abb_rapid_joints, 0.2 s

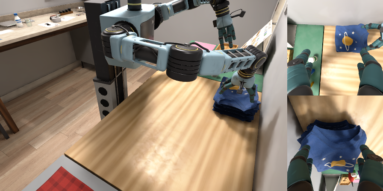R joints 92 24 -99 75 -74 64 56, 562 -28 117, 5 36 -93, -99 16 0, 112, tips 19 -66 131, 19 66 131, -19 66 131, -19 -66 131. L joints 109 53 -89 118 -93 86 -33, 487 165 280, 41 -6 -91, -15 -99 0, 112, tips 18 66 131, 19 -66 131, -19 -66 131, -19 66 131. Torso joints 691. Base. Camera 387 -802 584, -28 76 -58, 94 34 0
T_ROB_R: MoveAbsJ [91.6,24.0,-99.1,74.6,-74.1,64.0,55.7], vmax, fine, tool0;
T_ROB_R: g_MoveTo 111.7;
T_ROB_R: Set_thumb [18.8,-66.3,131.5];
T_ROB_R: Set_index [18.6,65.8,131.0];
T_ROB_R: Set_middle [-18.6,65.6,131.4];
T_ROB_R: Set_ring [-18.6,-66.3,131.4];
T_ROB_L: MoveAbsJ [109.5,53.3,-88.5,117.7,-92.5,86.0,-33.4], vmax, fine, tool0;
T_ROB_L: g_MoveTo 111.7;
T_ROB_L: Set_thumb [18.1,66.3,131.0];
T_ROB_L: Set_index [18.6,-65.9,130.8];
T_ROB_L: Set_middle [-18.6,-66.0,130.9];
T_ROB_L: Set_ring [-18.6,66.0,131.1];
Set_torso [691.3];
Set_base [0.0,0.0,0.0];

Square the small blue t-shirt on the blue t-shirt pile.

T_ROB_R: MoveAbsJ [90.2,23.4,-99.5,73.4,-74.7,62.7,54.4], vmax, fine, tool0;
T_ROB_R: Set_thumb [18.7,-66.3,131.5];
T_ROB_R: Set_index [18.6,66.5,131.4];
T_ROB_R: Set_middle [-18.6,66.4,131.8];
T_ROB_R: Set_ring [-18.6,-66.2,131.5];
T_ROB_L: Set_thumb [18.1,66.2,131.1];
T_ROB_L: Set_index [18.6,-65.8,130.9];
T_ROB_L: Set_middle [-18.6,-65.9,131.0];
T_ROB_L: Set_ring [-18.6,65.9,131.1];
Set_base [0.0,-0.1,0.0];
